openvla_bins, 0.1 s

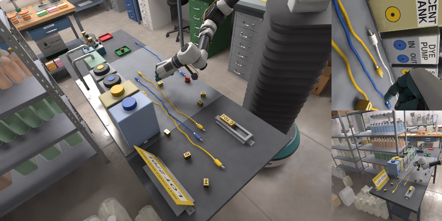R -18 -172 990, -21 11 97, -86 44 -24, 24, tips 16 20 124, 15 74 126, 7 43 74, -10 40 66, -21 39 60. Base. Camera 685, -14 -66 -74

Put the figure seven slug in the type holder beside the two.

128 128 128 128 128 128 64 128 128 128 128 128 128 128 128 128 128 128 128 128 128 128 128 128 128
